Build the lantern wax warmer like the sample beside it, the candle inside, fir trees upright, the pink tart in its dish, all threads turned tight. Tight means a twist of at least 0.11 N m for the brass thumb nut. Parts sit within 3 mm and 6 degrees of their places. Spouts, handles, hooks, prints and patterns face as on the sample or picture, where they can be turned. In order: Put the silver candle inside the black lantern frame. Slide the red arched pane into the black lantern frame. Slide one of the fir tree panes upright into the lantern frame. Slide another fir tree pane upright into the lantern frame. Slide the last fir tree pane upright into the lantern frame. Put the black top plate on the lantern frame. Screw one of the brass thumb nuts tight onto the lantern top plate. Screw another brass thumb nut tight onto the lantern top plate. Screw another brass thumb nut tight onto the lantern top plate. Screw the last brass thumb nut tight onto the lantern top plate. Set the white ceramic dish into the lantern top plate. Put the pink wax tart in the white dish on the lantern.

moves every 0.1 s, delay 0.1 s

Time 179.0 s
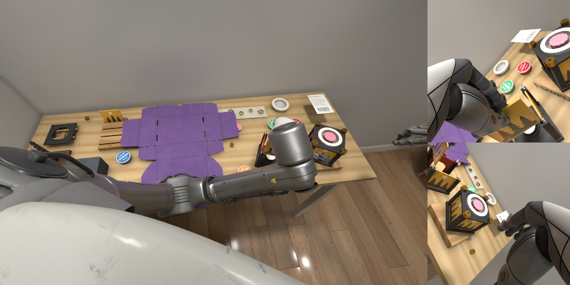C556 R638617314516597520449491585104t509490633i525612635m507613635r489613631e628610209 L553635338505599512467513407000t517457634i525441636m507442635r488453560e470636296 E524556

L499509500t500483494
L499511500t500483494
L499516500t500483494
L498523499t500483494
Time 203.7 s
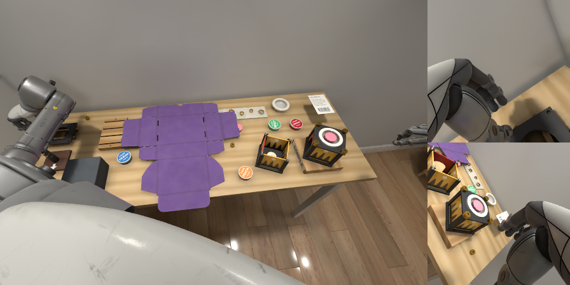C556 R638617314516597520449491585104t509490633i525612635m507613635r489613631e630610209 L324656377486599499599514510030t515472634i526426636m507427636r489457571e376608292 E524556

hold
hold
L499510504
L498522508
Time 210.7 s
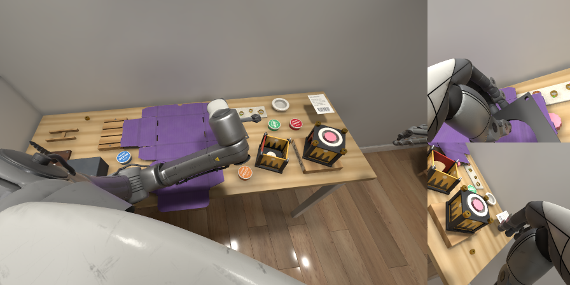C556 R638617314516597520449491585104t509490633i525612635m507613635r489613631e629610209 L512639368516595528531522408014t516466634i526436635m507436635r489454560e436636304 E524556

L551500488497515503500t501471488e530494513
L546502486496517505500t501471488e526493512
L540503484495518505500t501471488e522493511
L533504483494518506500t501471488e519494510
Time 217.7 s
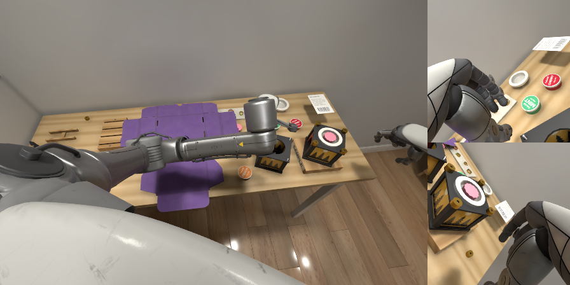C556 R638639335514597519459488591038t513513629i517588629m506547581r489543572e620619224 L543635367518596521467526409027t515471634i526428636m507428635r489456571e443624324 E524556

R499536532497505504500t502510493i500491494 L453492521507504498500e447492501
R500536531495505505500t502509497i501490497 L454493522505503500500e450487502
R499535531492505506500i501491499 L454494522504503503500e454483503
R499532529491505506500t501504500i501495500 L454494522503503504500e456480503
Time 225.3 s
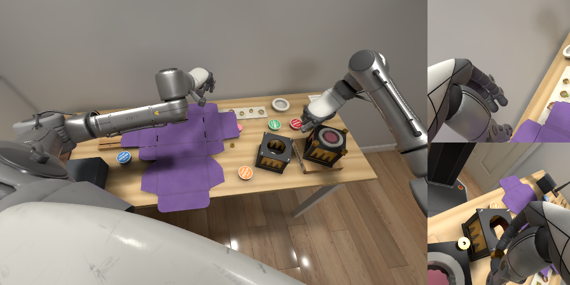C556 R582638356502599512411507455004t517537622i518566623m507549567r489546560e612592279 L493630393511595529452531418027t515471634i526428636m507428635r489456571e394602324 E524556

R483513499495482500500t500508497e481479526
R484513500495483500500t500508497e477481526
R486512500495484500500t500508497e472488524
R488510499496487500500t500508497e473493519
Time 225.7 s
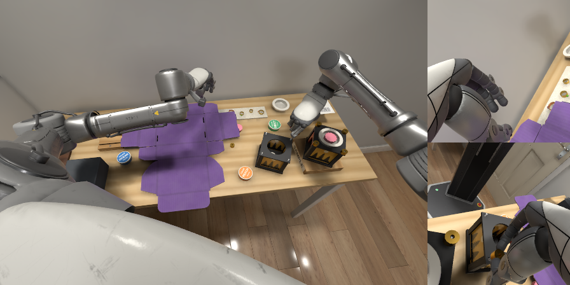C556 R574644356500600504426503433004t517537622i518566623m507549567r489546560e604584289 L493630393511595529452531418027t515471634i526428636m507428635r489456571e394602324 E524556

R491507498498491499500t499508497e480494515
R496502498499495499500t499508497
Rt499508498
R500499498t499508498
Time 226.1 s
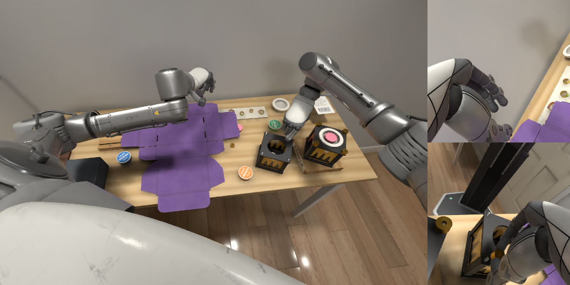C556 R570648356500600500437500422005t517537622i518566623m507549567r489546560e597582295 L493630393511595529452531418027t515471634i526428636m507428635r489456571e394602324 E524556

Rt499508497
Rt499508497
Rt499508497e493506501
Rt499508497e490513499
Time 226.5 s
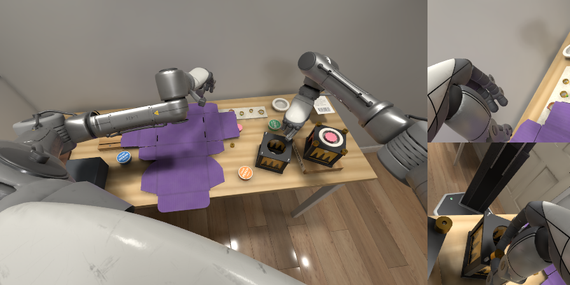C556 R570648356500600500437500422005t517537622i518566623m507549567r489546560e597582295 L493630393511595529452531418027t515471634i526428636m507428635r489456571e394602324 E524556

Rt499508497e488515499
Rt499508497e489511500
Rt499508498
Rt499508498
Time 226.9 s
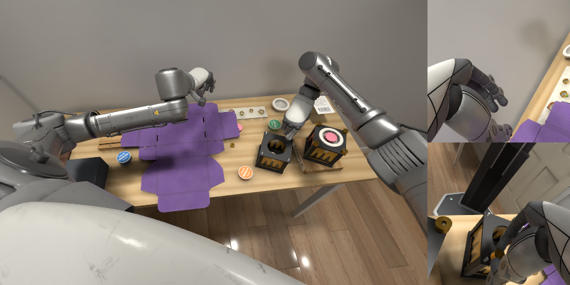C556 R570647356500600500437500422005t517537622i518566623m507549567r489546560e594588294 L493630393511595529452531418027t515471634i526428636m507428635r489456571e394602324 E524556

Rt499508497
Rt499508497
Rt499508497
R502500498500500501500t499508497
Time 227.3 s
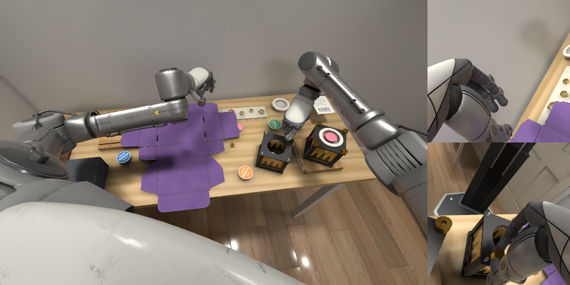C556 R570648356500600500437500422005t517537622i518566623m507549567r489546560e594588294 L493630393511595529452531418027t515471634i526428636m507428635r489456571e394602324 E524556

R505503497501500503500t499508497
R506505496501500503500t499508497e503497499
R504506496t499508498e501495502
R501506498t499508498e497495504
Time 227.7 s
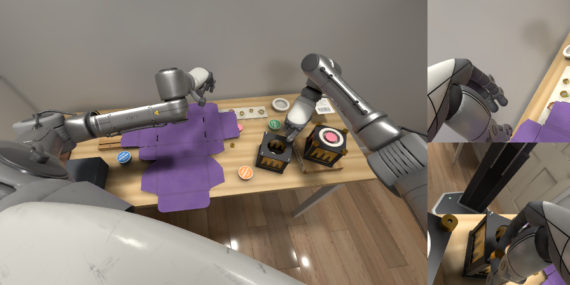C556 R571649355498600500437499422005t517537622i518566623m507549567r489546560e595588293 L493630393511595529452531418027t515471634i526428636m507428635r489456571e394602324 E524556

R499505499t499508497e496495504
R499504498t499508497e497496504
R500501498t499508497
Rt499508497
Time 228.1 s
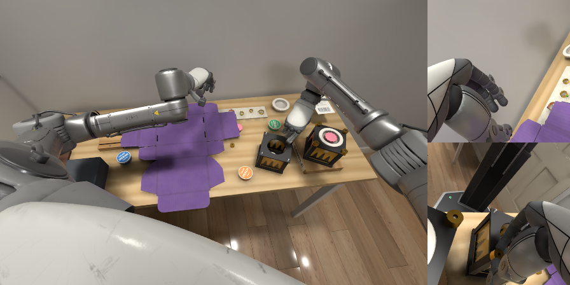C556 R571652355498600500437499422005t517537622i519565623m507549567r489546560e595586293 L493630393511595529452531418027t515471634i526428636m507428635r489456571e394602324 E524556

Rt499508497
Rt499508497
R499500498500503500500t499511497i502490496
R499499499500509498500t499511497e504496500
R500499499500520497500t499511497e515497494
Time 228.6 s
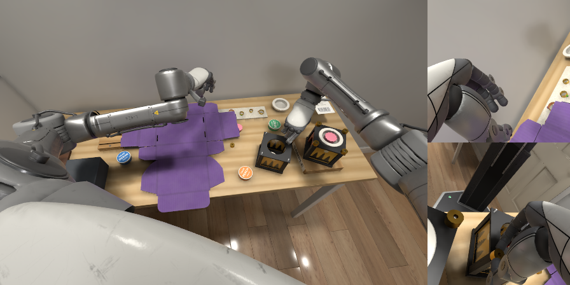C556 R571652355497600500436499423004t517537621i519565623m507549567r489546560e596586293 L493630393511595529452531418027t515471634i526428636m507428635r489456571e394602324 E524556

R500500499500535499500t499511496
R500500498500546500500t499511496
R501500498500549501500t499511496
R501500499501549501500t499512496e531520459
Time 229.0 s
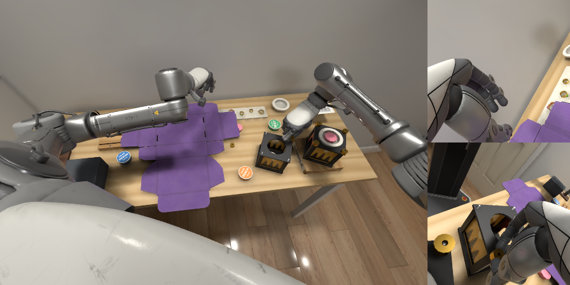C556 R571652355501600500408501462004t517536622i519565623m507549567r489546560e607590284 L493630393511595529452531418027t515471634i526428636m507428635r489456571e394602324 E524556

R500500499501550500500t499512496
R500500498501550501500t499512496
R500500498501550501500t499511496
R500500498501550501500t499512496e502529465
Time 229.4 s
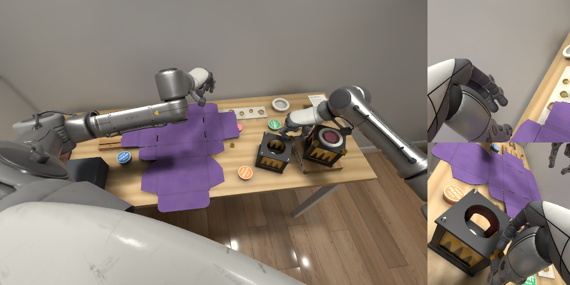C556 R572652356501600499406501534004t517536622i519565623m507549567r489546560e619599266 L493630393511595529452531418027t515471634i526428636m507428635r489456571e394602324 E524556

R500500498501549500500t499512496
R499500498501549500500t499512496e478539476
R499500499501550500500t499512496
R499500499501550499500t499512496
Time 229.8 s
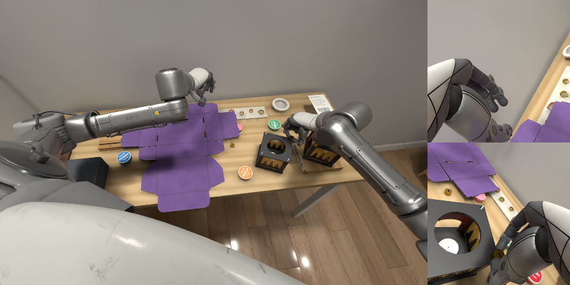C556 R572652355500600499454501589004t517536622i519565623m507549567r489546560e615612253 L493630393511595529452531418027t515471634i526428636m507428635r489456571e394602324 E524556

R499500498501550499500t499512496
R499500498500550499500t499512496
R500500499500550499500t499512496
R499500499500545498500t499512496e457509520
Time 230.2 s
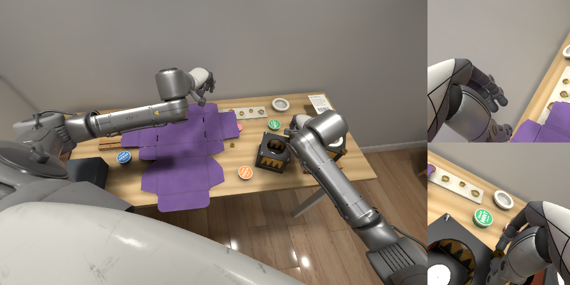C556 R572652355498600500528501596004t517537622i519565623m507549567r489546560e596627252 L493630393511595529452531418027t515471634i526428636m507428635r489456571e394602324 E524556

R499499498499537498500t499512496e475499521
R500499498499525499500t499512496
R500499499500512499500t499511496
Rt499511496
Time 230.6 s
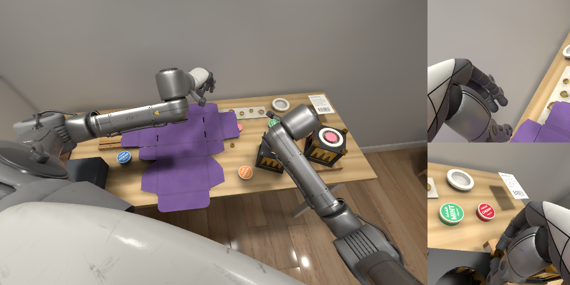C556 R572652355499600500574501568004t517537622i519565623m507549567r489546560e584629259 L493630393511595529452531418027t515471634i526428636m507428635r489456571e394602324 E524556

Rt499511496
Rt499511496
Rt500506498i501494498
R500500499500499500500t500501500i500499500
R500499499500496500500t500499500i500501500
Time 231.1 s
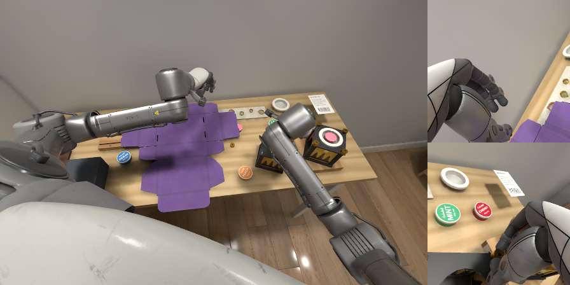C556 R572652355500600500576500565004t517537622i519565623m507549567r489546560e583629259 L493630393511595529452531418027t515471634i526428636m507428635r489456571e394602324 E524556

R500498499500491500500e512497498
R501497499500480500500t500499500i500501500
R501496499500465500500
R501496499500455500500t500496499i500504499
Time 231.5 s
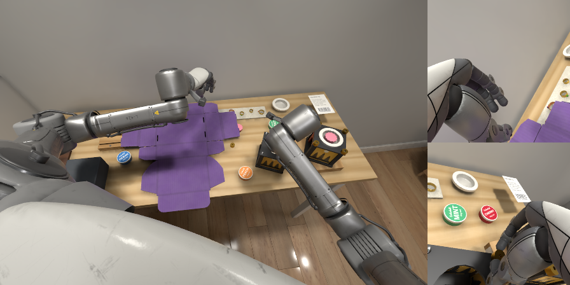C556 R572652355500600500564500577007t517535622i519567624m507549567r489546560e588628257 L493630393511595529452531418027t515471634i526428636m507428635r489456571e394602324 E524556

R502497498500451501500i500503499e551477487
R502498499500450501500t500496500
R501498499500450501500t500498500m500499505r500498505
R501498499500450502500i499500501m500499506r500497507
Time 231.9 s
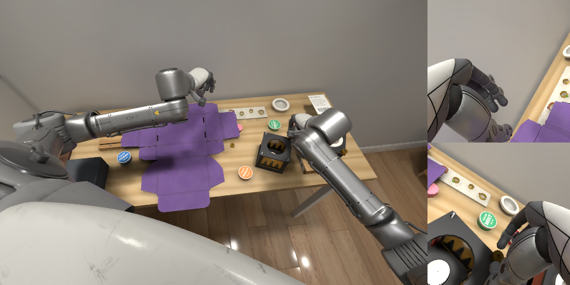C556 R571651355501600499488501599013t516531622i519570623m507549567r489546560e612616252 L493630393511595529452531418027t515471634i526428636m507428635r489456571e394602324 E524556

R501498500500451502500m500500506r500497507
R501497500500451502500m500500507r500499506
R501497500500450502500t500500501m500500506r500500505e509463531
R500497500500451501500m500499505
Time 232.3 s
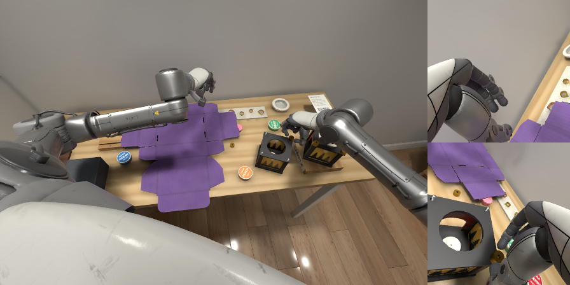C556 R572651355501600499424501565013t516530622i518570624m507548576r489543568e623598261 L493630393511595529452531418027t515471634i526428636m507428635r489456571e394602324 E524556

R499496500500451501500m500500502
R499496500500450501500m500500502
R499498499499450501500m500500501
R499499499499455500500
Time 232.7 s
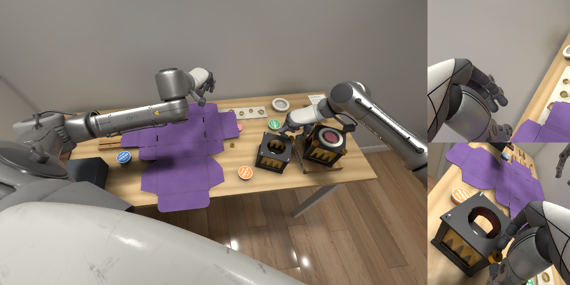C556 R572651356500600501400501496013t516530622i518571624m507547580r489543571e615589278 L493630393511595529452531418027t515471634i526428636m507428635r489456571e394602324 E524556

R499500499499463500500
R499501498499475500500
R500500497499488500500
hold
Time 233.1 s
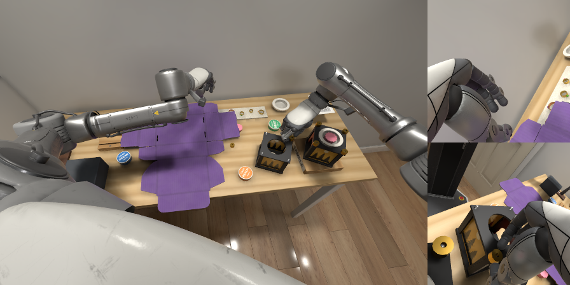C556 R571652355499600500412500452013t516530622i518571624m507547580r489543571e607585287 L493630393511595529452531418027t515471634i526428636m507428635r489456571e394602324 E524556

hold
R500499499
Rt500504500i500496500
R501500498501500499500t501505500i501494500
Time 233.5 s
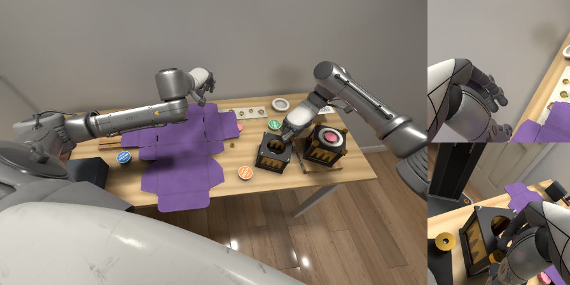C556 R571652355499600500414499450013t516530622i518571624m507547580r489543571e605585288 L493630393511595529452531418027t515471634i526428636m507428635r489456571e394602324 E524556

Rt501505500
Rt501506500i501494500
R501499498500501500500t500503499i500497499
Rt501507497i501493496m500500498r500500498
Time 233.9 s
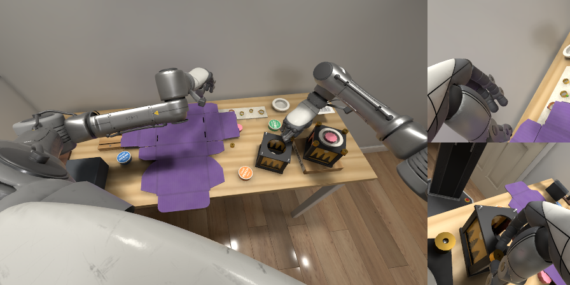C556 R571652355500600500414500450006t517535623i519566625m507547580r489543571e606585287 L493630393511595529452531418027t515471634i526428636m507428635r489456571e394602324 E524556

R501499498500503500500t501511496i502489494m500500496r500500497
R501499498500505500500t501512496i502488494r500500497
R501498498500510500500t501512496m500500497r500500497
R501498498500518500500t501512496m500500497r500500497
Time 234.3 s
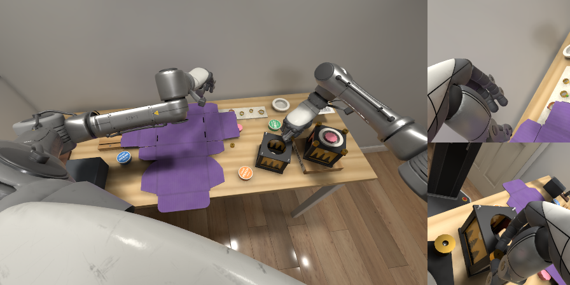C556 R571652355500600500412500453004t517536622i519565624m507547577r489543568e607586286 L493630393511595529452531418027t515471634i526428636m507428635r489456571e394602324 E524556

R501499498501530500500t501512496m500500497r500500497
R501499498501543500500t501512496m500500497r500501497e529514466
R501498498501551501500t501511496i502488495m500500497r500501497
R502499498501554501500t501511496m500500497r500501497
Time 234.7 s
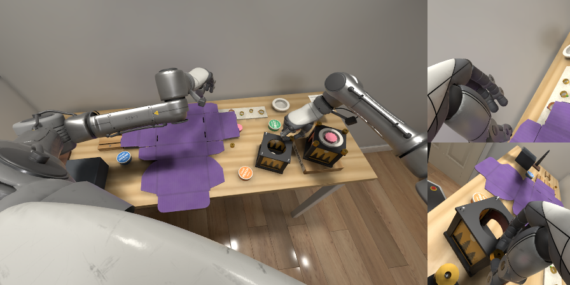C556 R572652355502600500400502496004t517536622i518565624m507547573r489544565e616590276 L493630393511595529452531418027t515471634i526428636m507428635r489456571e394602324 E524556

R501499498501554500500t501511496m500500497r500501497
R500499498501554501500t501511496m500500497
R500499498502554501500t500511496m500501498r500501499e491539468
R500499498502554500500t500511496m500501498r500502499
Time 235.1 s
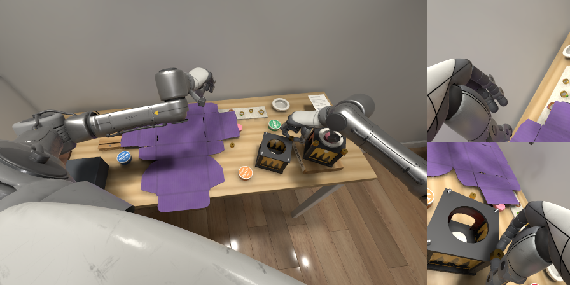C556 R572652355501600498436502577004t517537622i518565624m507547569r489545561e622604256 L493630393511595529452531418027t515471634i526428636m507428635r489456571e394602324 E524556

R499499498502554500500t500511496
R499499498501555499500t500511496
R499499499501555499500t500511496
R499499499501554499500t500511496i502487494
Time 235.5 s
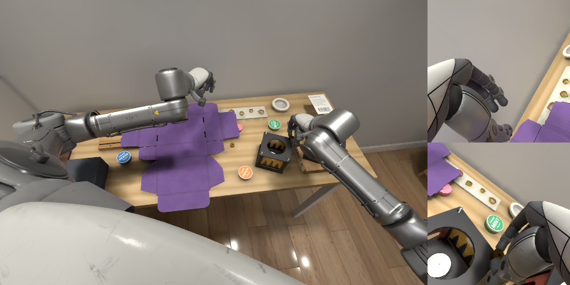C556 R572652355499600499502501600004t517537622i518565624m507548568r489547560e610618252 L493630393511595529452531418027t515471634i526428636m507428635r489456571e394602324 E524556

R499498498500550499500t500511496i502488494
R499498498500541498500t500511496
R499499499500527498500t500511496
R499498499500512499500t500512496
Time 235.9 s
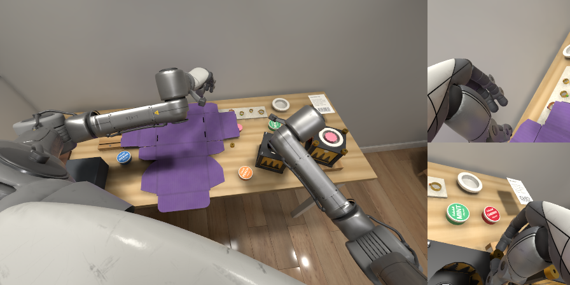C556 R572652355499600500568501573004t517536622i518565624m507548568r489547560e589627258 L493630393511595529452531418027t515471634i526428636m507428635r489456571e394602324 E524556

Rt500512496
Rt500511496
Rt500511496
Rt500511496
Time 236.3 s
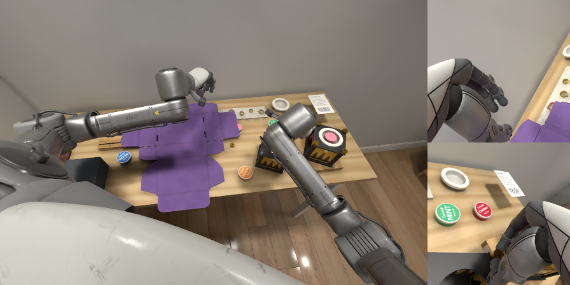C556 R572652355500600500575500566004t517536622i518565624m507548567r489547560e585628260 L493630393511595529452531418027t515471634i526428636m507428635r489456571e394602324 E524556

Rt500509497i502490496
Rt500504499i501496499
R500498499500499500500t500499500i500501500
R500497499500493500500
R500497499500486500500e516496496
R501497499500473500500t500499499i500500499
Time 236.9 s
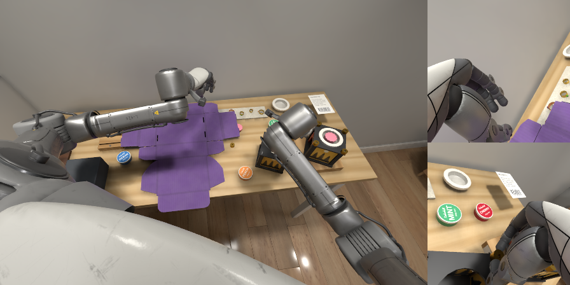C556 R572651355500600500572500569007t517535622i518567624m507548568r489547560e586628259 L493630393511595529452531418027t515471634i526428636m507428635r489456571e394602324 E524556

R501496499500459500500t500497500i500502500e544486485
R501497498500452501500t499496500i499504499
R501498498500450501500i499505499m500500501r500499501
R501499499500450501500i500503500m500499506r500498505
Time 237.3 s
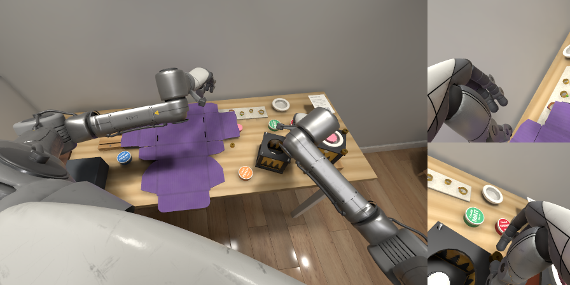C556 R572651355501600499525500597010t517532622i518568624m507548567r489547560e603622254 L493630393511595529452531418027t515471634i526428636m507428635r489456571e394602324 E524556

R501498500500450502500r500497507
R501498499500450502500m500500506r500497507
R501498499500450502500i500499500m500500507r500499506
R501498499500451502500r500500504
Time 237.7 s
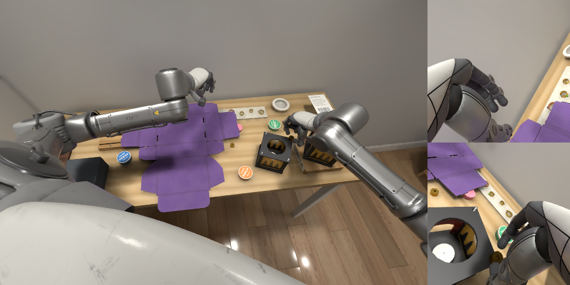C556 R571651355502600499451501587013t516531622i518571624m507547573r489544567e620606255 L493630393511595529452531418027t515471634i526428636m507428635r489456571e394602324 E524556

R501498499500451501500m500500505e501467533
R500497500500451501500
R499497500499451501500r500500501
R499498499499450501500
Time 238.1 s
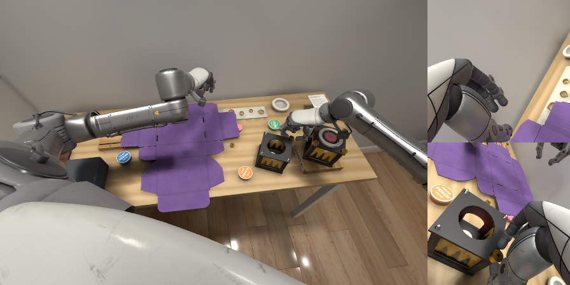C556 R572651355501600501405501531013t516531622i518571624m507547580r489544571e623592267 L493630393511595529452531418027t515471634i526428636m507428635r489456571e394602324 E524556

R499499498499451501500
R499501498499459500500
R499502498499468499500
R500501498499482499500
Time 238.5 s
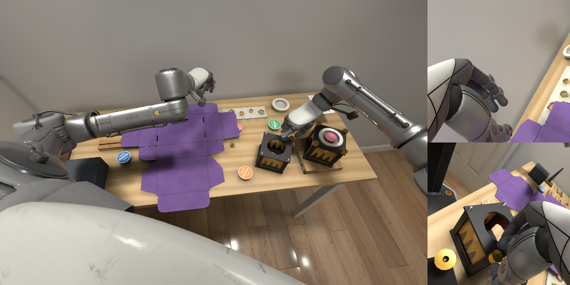C556 R572651355500600501409500458013t516531622i518571624m507547580r489544571e608584286 L493630393511595529452531418027t515471634i526428636m507428635r489456571e394602324 E524556

hold
R501499498499499500500
hold
hold
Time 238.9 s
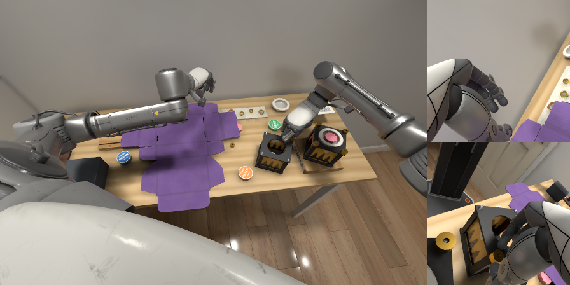C556 R572652355500600500414500449013t516531622i518571624m507547580r489544571e606584288 L493630393511595529452531418027t515471634i526428636m507428635r489456571e394602324 E524556

Rt500501500i500498500
R500500498t501505500i501495500
hold
Rt501505500i501495500
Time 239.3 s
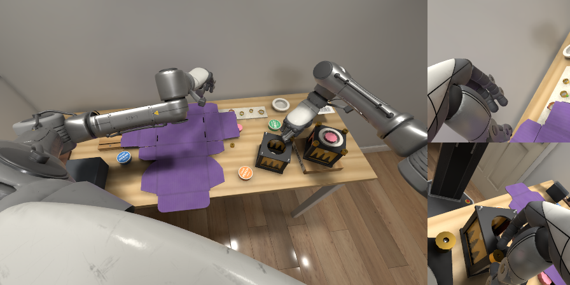C556 R571652355500600500414500449011t517532622i518569624m507547580r489544571e606584288 L493630393511595529452531418027t515471634i526428636m507428635r489456571e394602324 E524556

R500499499501501500500t500499500i500495500
Rt500503499i500497498
R501499498500503500500t501508497i501493496m500500497r500500497
R501499499500507500500t501513496i502490494
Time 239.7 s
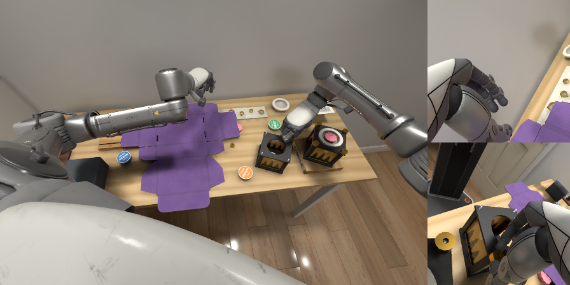C556 R571652355500600500414500449007t517533622i519565624m507547580r489544571e606584288 L493630393511595529452531418027t515471634i526428636m507428635r489456571e394602324 E524556

R501499499500514500500t501512496m500500496r500500497
R501499498500521500500t501511496i502489495m500500497r500500497
R501499498501533500500t500511497m500500497r500500497
R501499499501543500500t500511497m500500497r500500497e529512467
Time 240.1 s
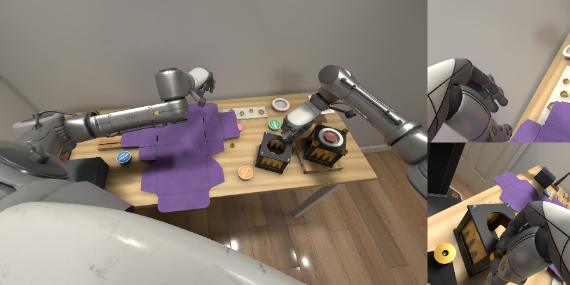C556 R572652355501600500405500468005t517536622i519565623m507548576r489544568e611586283 L493630393511595529452531418027t515471634i526428636m507428635r489456571e394602324 E524556

R501499498501547500500t501511497m500500497r500501497
R501499498501548501500t501511496m500500497r500501497
R501499498501548501500t501510496m500500497r500501497
R500499498501547501500t501510496i501489495m500500497r500501497
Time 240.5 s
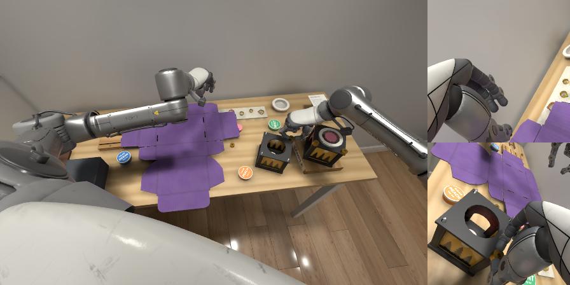C556 R572652355501600499406501535004t517536622i520565623m507548572r489545564e623592267 L493630393511595529452531418027t515471634i526428636m507428635r489456571e394602324 E524556

R500499498502547500500t501510497m500500497e496532471
R500499498502548500500t501510497m500501497r500501498
R500499498501548500500t501510497r500501499
R500499499501548500500t501510496
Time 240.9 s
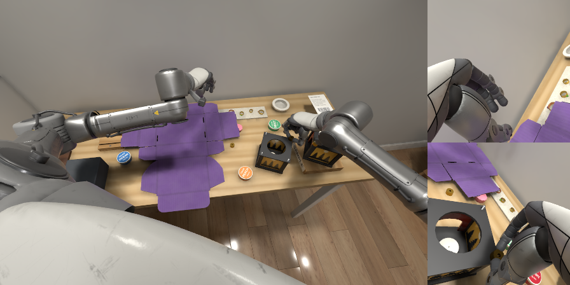C556 R572652355500600499452501588004t517536622i519565623m507548569r489546561e622604254 L493630393511595529452531418027t515471634i526428636m507428635r489456571e394602324 E524556

R500499499501547499500t501510497
R500499498501548499500t501510496
R500499499501548499500t501510497
R499499499500547498500t501510497
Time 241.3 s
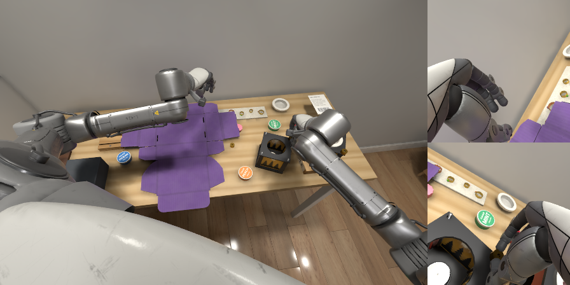C556 R572652355499600500522500597005t517536622i519565623m507549568r489546560e606620253 L493630393511595529452531418027t515471634i526428636m507428635r489456571e394602324 E524556

R499499498500540498500t501511496
R499499498500529498500t501511496
R500499498499516499500t501511496e485500512
Rt501510497
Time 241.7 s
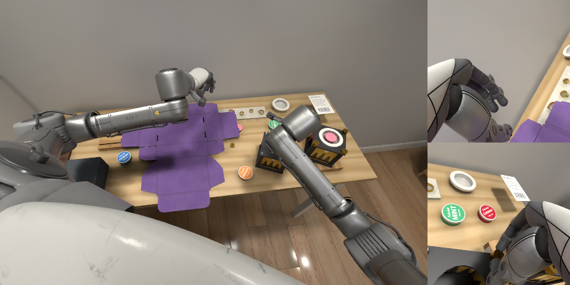C556 R572652355500600501572500569005t517536622i519565623m507549568r489546560e589627259 L493630393511595529452531418027t515471634i526428636m507428635r489456571e394602324 E524556

Rt501510497
R500499498500500499500t500510497
Rt500510497
Rt500508498i501492497
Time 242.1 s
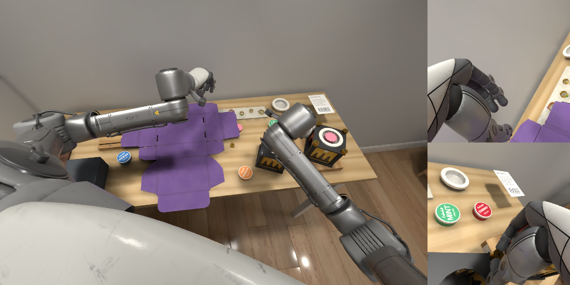C556 R572652355500600500576500565005t517536622i519565623m507549568r489546560e588626260 L493630393511595529452531418027t515471634i526428636m507428635r489456571e394602324 E524556

R500499498500499500500t500503499i500497499
R500498499500498500500t500499500i500501500
R500498499500493500500
R500497499500486500500t500499500
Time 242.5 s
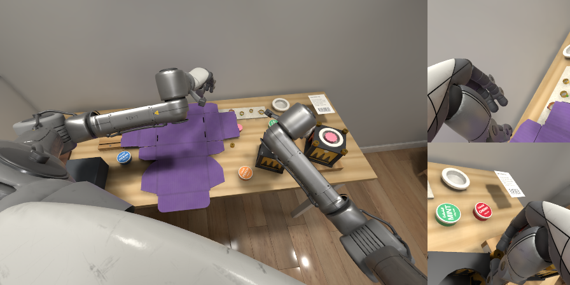C556 R572652355500600500574500568007t517535622i518567624m507549568r489546560e589626260 L493630393511595529452531418027t515471634i526428636m507428635r489456571e394602324 E524556

R501496499500471500500t500499500i500500499
R501496499500458501500t500497500i500503500e544486484
R502497498500453501500i500503500e549479485
R502498499500451501500m500499502r500499502
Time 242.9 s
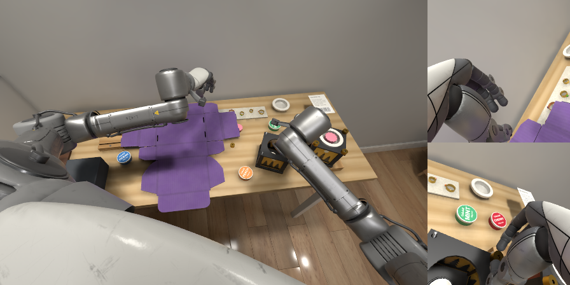C556 R572651355501600499542500591008t517534622i518568623m507549568r489546560e600623256 L493630393511595529452531418027t515471634i526428636m507428635r489456571e394602324 E524556

R501498499500451501500t500498500m500499506r500498505
R500498499500451502500m500498508r500497507
R501498500500452502500i500501500m500499508r500498507
R501498500500452502500i499501500m500500506r500499506
